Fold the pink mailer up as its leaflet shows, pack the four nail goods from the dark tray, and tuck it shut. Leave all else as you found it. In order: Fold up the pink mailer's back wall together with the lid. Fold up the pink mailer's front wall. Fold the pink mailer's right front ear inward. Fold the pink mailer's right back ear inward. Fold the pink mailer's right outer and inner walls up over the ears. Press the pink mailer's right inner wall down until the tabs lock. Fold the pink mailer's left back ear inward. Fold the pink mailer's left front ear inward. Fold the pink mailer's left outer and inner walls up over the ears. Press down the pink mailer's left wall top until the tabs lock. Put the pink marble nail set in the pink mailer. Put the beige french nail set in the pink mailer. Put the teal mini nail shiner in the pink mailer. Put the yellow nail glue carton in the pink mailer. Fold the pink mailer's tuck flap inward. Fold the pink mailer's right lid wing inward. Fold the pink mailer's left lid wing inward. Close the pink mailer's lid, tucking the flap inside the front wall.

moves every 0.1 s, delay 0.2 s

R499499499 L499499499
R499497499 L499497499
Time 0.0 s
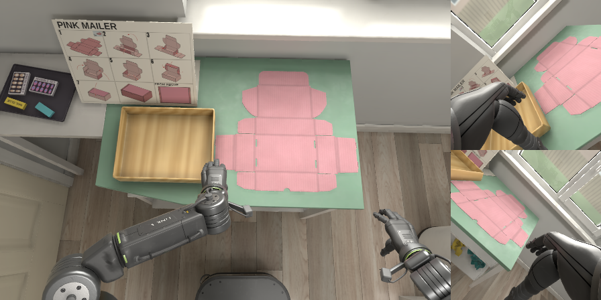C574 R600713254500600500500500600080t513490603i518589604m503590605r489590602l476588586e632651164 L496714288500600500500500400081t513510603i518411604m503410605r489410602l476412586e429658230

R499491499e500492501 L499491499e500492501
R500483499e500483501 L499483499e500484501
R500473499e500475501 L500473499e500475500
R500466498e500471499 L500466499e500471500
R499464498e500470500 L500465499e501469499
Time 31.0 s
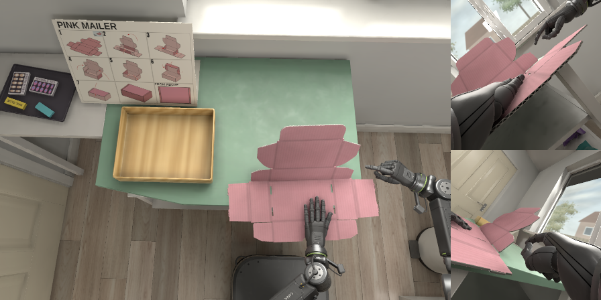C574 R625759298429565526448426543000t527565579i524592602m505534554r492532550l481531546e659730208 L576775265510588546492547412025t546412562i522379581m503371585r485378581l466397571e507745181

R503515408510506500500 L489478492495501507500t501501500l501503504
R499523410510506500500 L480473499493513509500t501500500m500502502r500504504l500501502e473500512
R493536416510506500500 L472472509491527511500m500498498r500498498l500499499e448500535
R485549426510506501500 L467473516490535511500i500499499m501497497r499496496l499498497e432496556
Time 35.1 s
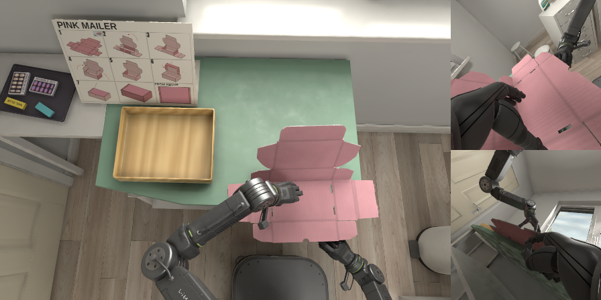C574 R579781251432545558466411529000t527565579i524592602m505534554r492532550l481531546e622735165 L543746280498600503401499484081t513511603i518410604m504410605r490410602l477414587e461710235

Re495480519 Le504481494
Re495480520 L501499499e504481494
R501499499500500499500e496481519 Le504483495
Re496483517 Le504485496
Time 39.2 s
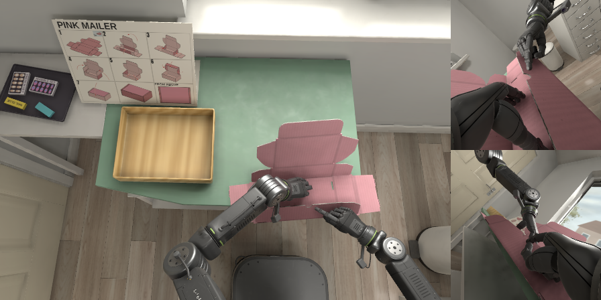C574 R581760269447573543443432546000t527565579i525596601m505534554r492531549l482532546e644718176 L555760286501600505402502483081t513511603i517410604m502408604r490410602l476413586e476707235

R504498472503502505500i499496502 Lm507505502
R505504470504502505500 Lt499499500
R507509470504502505500e483495471 Lm506506502
R510512472503502504500i499500500
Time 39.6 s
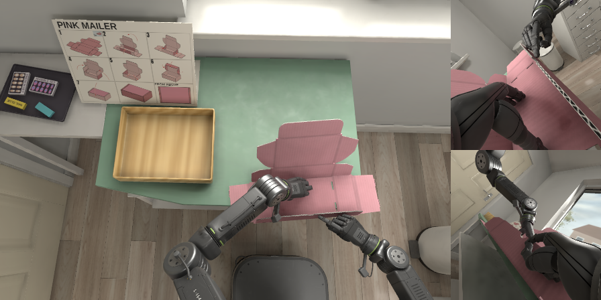C574 R582758262444568546447427544000t527565579i524590603m505534554r492531549l482532546e639717167 L555760286501600505402502482081t513511603i517410604m503408605r490410602l476413586e476707235

R512513477i500502499 Lt499499500m506507502
R511509484
Ri501502499 Lt499499500m505508502
hold
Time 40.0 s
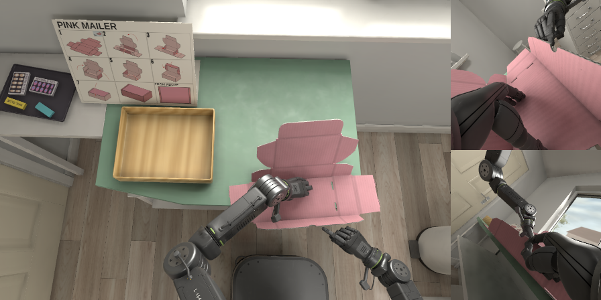C574 R585762254442565550451424542000t527565579i524591603m505534554r492531549l482532546e636716161 L555760286501600505402502483081t513511603i517410604m504408604r490410602l476413586e476707235

Lt499498500m504509502
Lt499498501m504509503
Lt500497501
hold
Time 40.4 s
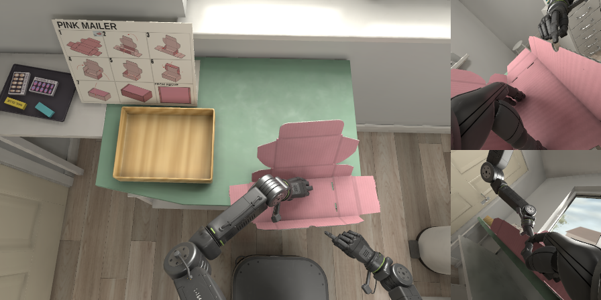C574 R586762252442565550451424542000t527565579i524592602m505534554r492531549l482532546e636716160 L555760286501600505402502483081t512510603i517410604m504408604r490410602l476413586e476707235

R508500499498500498500 Lt501497501m504510503
R527498498494498492500
R548498498490496486500 Lt501497500
R562499502487494482500e572469516 Lm503511502
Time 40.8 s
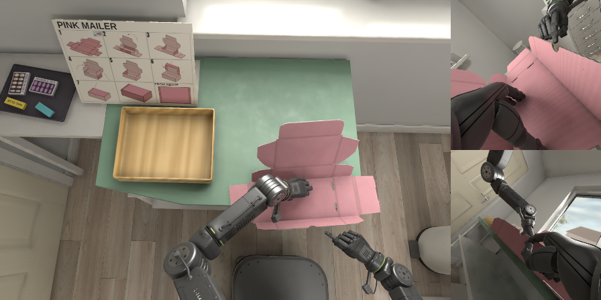C574 R588762252443567548449426543000t527565579i524592602m505534554r492531549l482532546e638715160 L555760286501600505402502483081t512509604i517410604m504408605r490410602l476413586e476707235

R566502509485493480500
R562506519485493480500 Lm503512502
R552504530486492481500 Lt501497501
R534494543489489484500 Lt501498501
